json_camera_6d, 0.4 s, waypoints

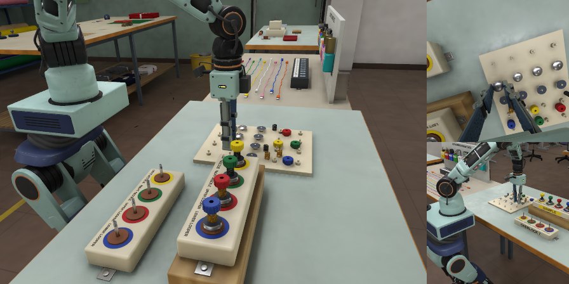R 41 -7 782, 4 89 45, 31 -44 84, 27. Base. Camera 1277, -3 -89 -46
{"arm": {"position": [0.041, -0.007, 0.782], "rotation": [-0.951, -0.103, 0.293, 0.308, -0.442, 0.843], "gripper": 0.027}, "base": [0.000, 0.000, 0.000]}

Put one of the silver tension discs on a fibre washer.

{"arm": {"position": [0.009, -0.047, 0.712], "rotation": [-0.954, -0.106, 0.282, 0.299, -0.450, 0.842], "gripper": 0.023}, "base": [0.000, 0.000, 0.000]}
